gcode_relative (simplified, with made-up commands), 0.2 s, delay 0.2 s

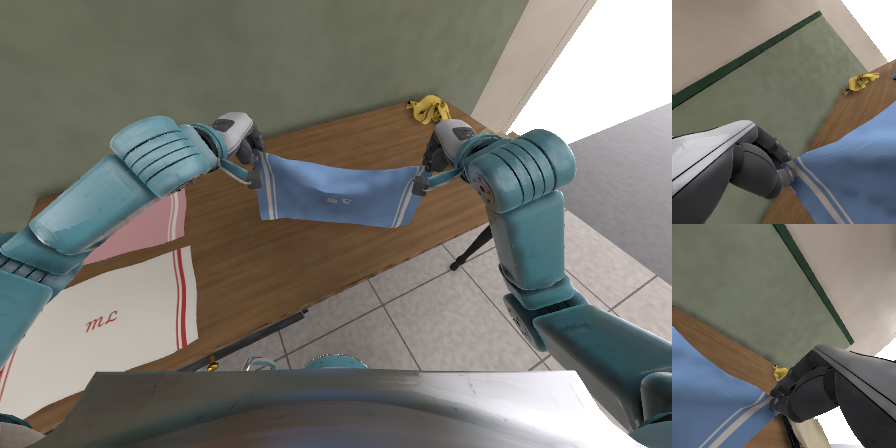R 493 -189 1072, 42 -3 -91, 91 -6 42, 0, tips 15 38 124, 22 49 125, 4 46 124. L 516 165 1071, 42 -3 -91, -91 7 -42, 0, tips 18 -45 121, 23 -56 125, 6 -52 124. Base. Head 0 55. Camera 134 0 1369, 57 0 -82, 0 -100 0

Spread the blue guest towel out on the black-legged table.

T2 G91 G1 X0.0 Y0.0 Z0.0 A0.0 B0.0 C0.0 S0.1
